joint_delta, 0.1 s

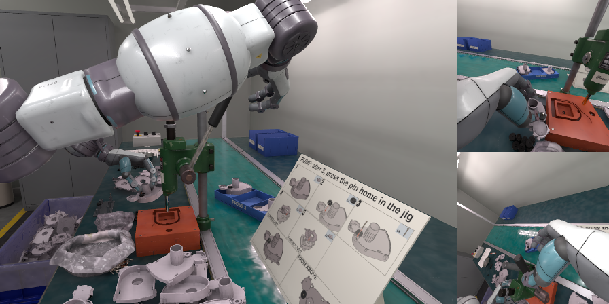R joints 133 29 -60 33 119 -93 28, 944 -224 1202, -45 79 -42, 88 31 -36, 72, tips 22 12 153, 30 104 155, 6 105 155. L joints 105 59 -76 133 29 -67 116, 708 99 879, 32 -55 -77, -92 -39 -11, 19, tips 22 -38 153, 34 -77 154, 9 -79 154. Torso joints 283. Base. Camera 724 -904 1231, 26 94 -23, 96 -27 1

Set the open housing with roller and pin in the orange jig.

R499500500500500501499501t500500500i500500500m500500500 L509388495505430312587485t501479494i499508497m500511496 T501 B500500500
